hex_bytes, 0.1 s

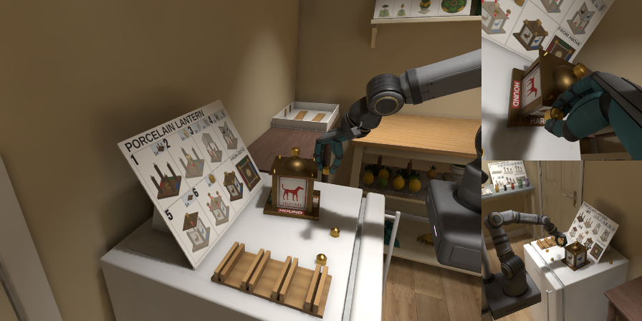R 200 311 659, 0 100 0, -61 0 80, 14, tips 13 25 104, 17 53 105, 3 51 105. Base. Camera 459, -1 40 92, 100 3 0

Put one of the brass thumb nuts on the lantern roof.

81885A7E78027FC723FFA800800800800800800800800800800800800
